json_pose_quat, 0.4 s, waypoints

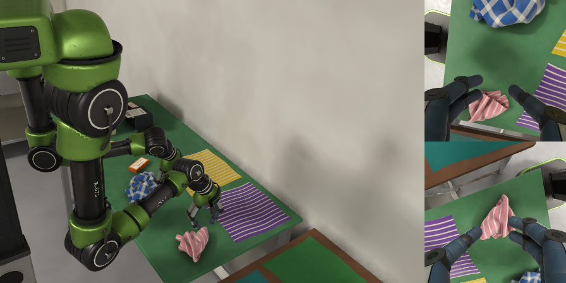R 463 -152 173, 0 0 -100, -97 25 0, 36, tips 0 -27 145, 12 26 146, -12 26 147. L 461 68 173, 0 0 -100, 98 18 0, 36, tips 0 27 146, 12 -26 146, -12 -26 146. Base. Camera -145 -892 1071, 54 66 -52, 80 -59 9
{"right": {"position": [0.463, -0.152, 0.173], "rotation": [0.001, -0.613, 0.790, -0.001], "gripper": 0.036, "thumb": [0.000, -0.027, 0.145], "index": [0.012, 0.026, 0.146], "middle": [-0.012, 0.026, 0.147]}, "left": {"position": [0.461, 0.068, 0.173], "rotation": [0.002, 0.639, 0.769, -0.001], "gripper": 0.036, "thumb": [0.000, 0.027, 0.146], "index": [0.012, -0.026, 0.146], "middle": [-0.012, -0.026, 0.146]}, "base": [0.000, 0.000, 0.000]}

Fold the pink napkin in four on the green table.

{"right": {"position": [0.463, -0.173, 0.182], "rotation": [0.000, -0.599, 0.801, 0.001], "middle": [-0.012, 0.026, 0.146]}, "left": {"position": [0.516, -0.007, 0.072], "rotation": [0.000, 0.673, 0.740, 0.001]}}
